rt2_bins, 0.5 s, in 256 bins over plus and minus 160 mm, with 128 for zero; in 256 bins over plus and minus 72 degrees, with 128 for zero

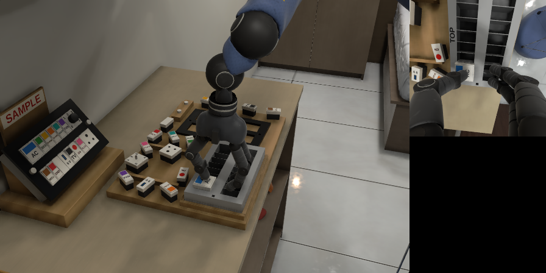R 704 108 92, 4 0 -100, -99 13 -4, 44, tips 0 -32 174, 15 34 178, -15 34 178. Base. Camera 587 877 697, 16 -83 -54, -98 -18 -1

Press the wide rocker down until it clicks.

0 127 128 141 128 128 128 168 128 125 130 128 128 128 128 128 128 128 128 128
